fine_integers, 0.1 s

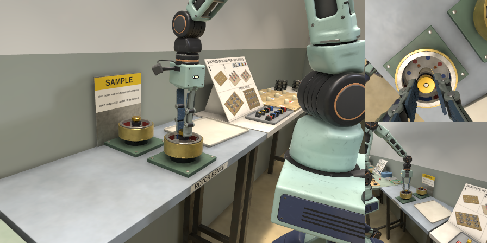R 389 -48 108, 0 0 -100, 83 -56 0, 29. Base. Camera 61 640 358, 42 -86 -29, -89 -45 4
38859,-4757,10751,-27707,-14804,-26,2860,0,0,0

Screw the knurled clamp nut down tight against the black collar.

38857,-4757,10852,-28102,-14041,-26,1827,-3,-11,0
